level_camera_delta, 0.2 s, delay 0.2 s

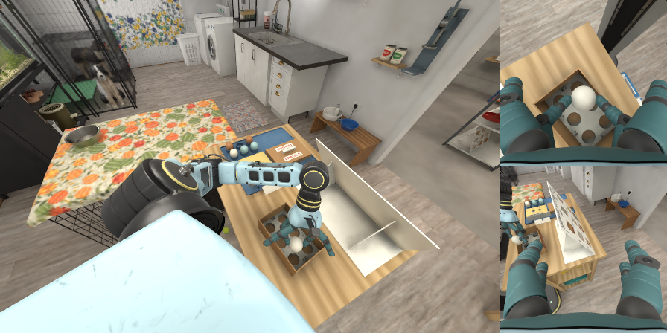R 509 315 -39, -9 49 87, 100 2 9, 112, tips 19 -66 131, 19 66 131, -19 66 131, -19 -66 131. L 136 515 144, -10 86 -50, -99 -5 12, 112, tips 18 92 115, 19 -87 119, -19 -26 132, -19 26 132. Base. Head 52 49. Camera 663, 0 75 66, 100 0 0

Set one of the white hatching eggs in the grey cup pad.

R500500500 L505502491497505497500i500500500m500508498r500492498 B500500500
